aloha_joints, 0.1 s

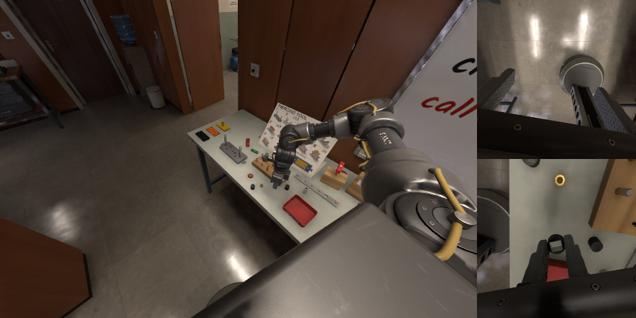R joints 83 57 -116 103 -60 -11 -82, 440 -417 93, 1 0 -100, 59 -81 0, 22. L joints -27 138 29 105 -70 38 136, 465 429 470, 0 0 -100, 0 -100 0, 110. Torso joints 901. Base. Head -28 46. Camera 121 -38 749, 61 -33 -72, -47 -88 0
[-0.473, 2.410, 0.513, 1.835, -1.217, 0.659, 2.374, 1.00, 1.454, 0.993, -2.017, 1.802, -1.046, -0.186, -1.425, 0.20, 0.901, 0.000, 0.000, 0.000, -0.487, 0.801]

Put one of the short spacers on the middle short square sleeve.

[-0.473, 2.412, 0.515, 1.835, -1.218, 0.660, 2.376, 1.00, 1.528, 1.057, -2.005, 1.862, -1.118, -0.147, -1.462, 0.12, 0.901, 0.000, 0.000, 0.000, -0.487, 0.802]
